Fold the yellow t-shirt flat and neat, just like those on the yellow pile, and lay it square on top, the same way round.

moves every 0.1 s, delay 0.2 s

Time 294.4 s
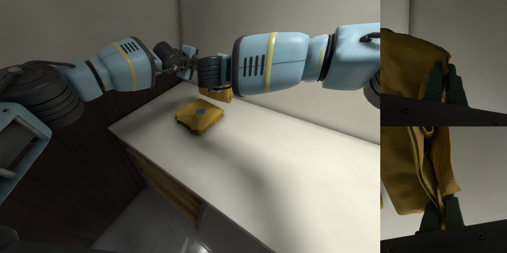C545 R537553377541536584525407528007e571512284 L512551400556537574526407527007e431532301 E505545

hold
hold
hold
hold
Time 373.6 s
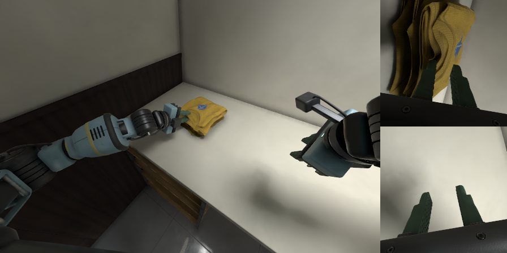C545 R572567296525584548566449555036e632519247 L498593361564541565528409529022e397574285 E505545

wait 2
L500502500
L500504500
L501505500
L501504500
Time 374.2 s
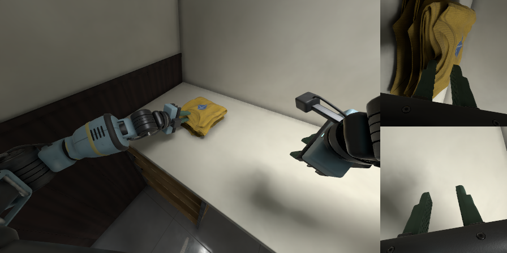C545 R572567296525584548566449555036e632519247 L498593361564541565528409529022e397574284 E505545

L502503501
L502501502
L503500503
L504500504
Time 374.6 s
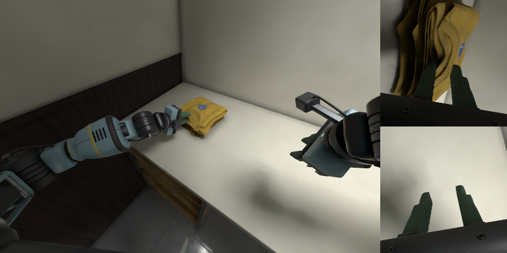C545 R572567296525584548566449555036e632519247 L498595361564541565528409529022e398575284 E505545

L504500505
L504499504
L503499504
L503499504
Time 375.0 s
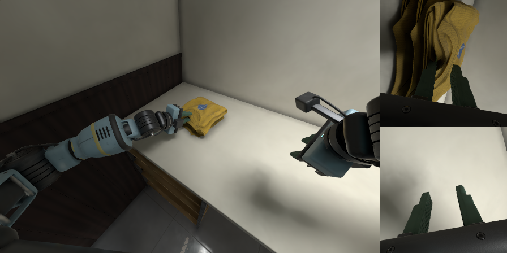C545 R572567296525584548566449555036e632519247 L500595363564541565528409529022e400575285 E505545

L502499502
hold
hold
L499500499504502503500
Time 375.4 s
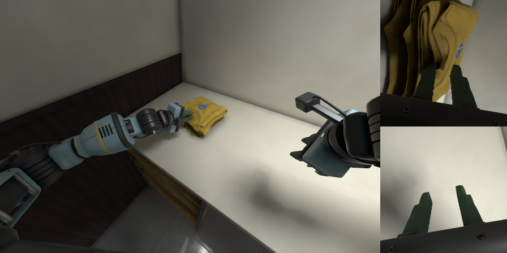C545 R572567296525584548566449555036e632519247 L501594364564541565529409529022e401575286 E505545

L499501499508504507500e497492502
L499502500509505509500
L499502500508505509500
L500502502505504505500
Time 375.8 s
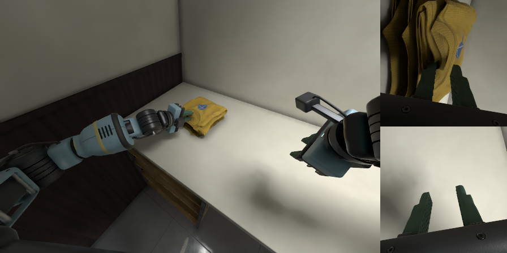C545 R572567296525584548566449555036e632519247 L501594364564540566534409523022e401574287 E505545

L502500503
L503500503
L503499503
L502499502
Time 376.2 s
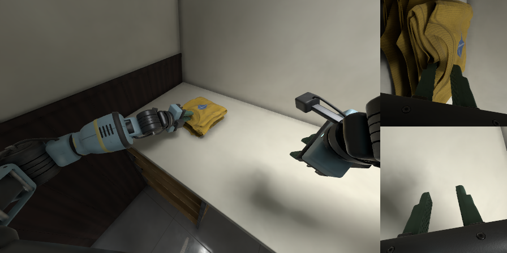C545 R572567296525584548566449555036e632519247 L501595365564540565542410514022e401572288 E505545

L501499501
L501499501
hold
hold
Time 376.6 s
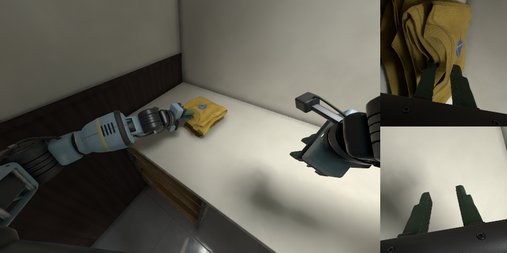C545 R572567296525584548566449555036e632519247 L502594366564540565542410514022e402571288 E505545

hold
L500499500
L501498501
L501497501
L501497501
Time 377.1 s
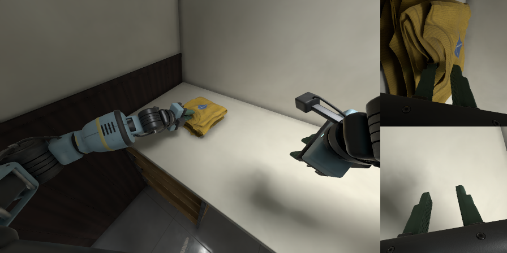C545 R572567296525584548566449555036e632519247 L502594366564540565542410514022e402571288 E505545

L501497501
L501497500
L501498500
hold
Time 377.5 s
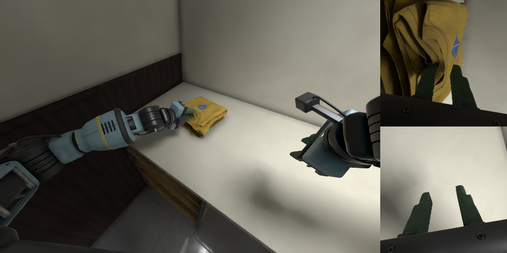C545 R572567296525584548566449555036e632519247 L502593366564540565542410514022e402570289 E505545

hold
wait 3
L500501500500500500492
L500502500
L500503500500500500494
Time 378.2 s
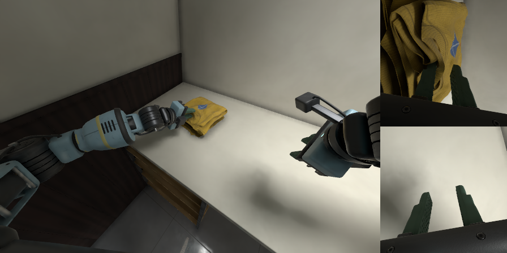C545 R572567296525584548566449555036e632519247 L503592366564540565542410514022e402570289 E505545

hold
L500502501500500500497
hold
hold
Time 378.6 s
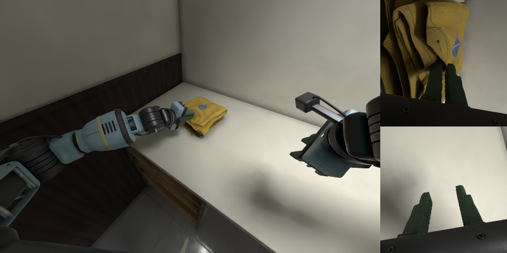C545 R572567296525584548566449555036e632519247 L503593366564540565542410514006e402571289 E505545

hold
L500500500500500500497
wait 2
L500500499499499499500
L499500497497498498500
L498501496497498497500
